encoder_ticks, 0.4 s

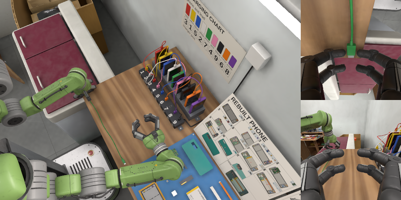R joints 19 -9 68 29 138 -142 52, 493 -89 177, -3 99 -11, 100 3 0, 24, tips 18 -20 131, 18 20 131, -18 20 131, -18 -20 131. L joints 1 -56 72 86 28 -126 42, 325 269 3, -1 27 -96, -100 -3 0, 20, tips 18 18 130, 18 -18 130, -18 -18 131, -18 18 131. Torso joints 731. Base. Camera 366 -433 1172, 19 37 -91, 87 -49 -2
2259,1949,2827,2379,3622,434,2637,24,18,-20,131,18,20,131,-18,20,131,-18,-20,131,2056,1406,2867,3021,2369,616,2529,20,18,18,130,18,-18,130,-18,-18,131,-18,18,131,731,0,0,2048

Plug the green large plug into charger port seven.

2258,1949,2827,2379,3622,434,2637,124,18,-70,147,18,73,146,-18,73,147,-18,-73,146,2055,1407,2865,3020,2367,617,2529,23,18,18,131,18,-19,131,-18,-18,131,-18,19,131,731,0,0,2048
